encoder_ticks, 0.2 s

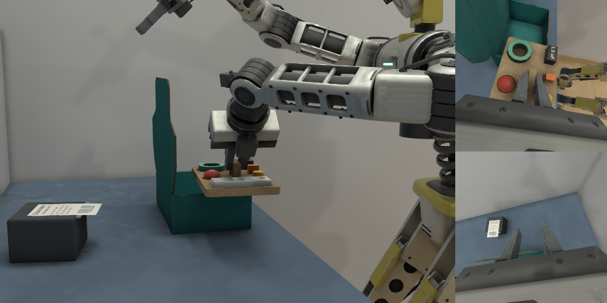R joints 107 15 -71 62 -111 80 32, 646 -58 409, 68 18 -71, 26 -97 0, 39. L joints 64 71 -65 107 -63 62 -52, 437 210 153, 14 -69 -71, -98 -20 0, 13. Torso joints 376. Base. Camera 431 1190 329, 2 -99 -16, -100 -2 0
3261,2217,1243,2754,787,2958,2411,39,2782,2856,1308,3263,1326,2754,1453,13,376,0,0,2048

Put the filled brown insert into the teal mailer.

3260,2218,1243,2755,787,2958,2411,39,2803,2815,1289,3276,1289,2734,1510,0,377,0,0,2048
